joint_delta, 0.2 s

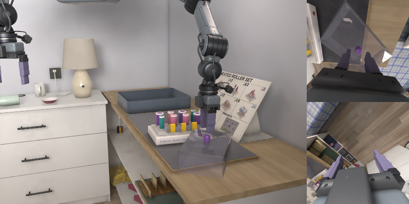R joints 77 10 -98 66 -75 -8 146, 531 -56 332, 0 0 -100, 0 -100 0, 94. L joints 21 60 -51 57 -53 -10 7, 345 586 146, 0 0 -100, 91 42 0, 44. Torso joints 712. Base. Camera 1366 611 484, -95 -21 -24, -21 98 -1

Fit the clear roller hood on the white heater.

R500501500501500500500500 L508475491457513505479500
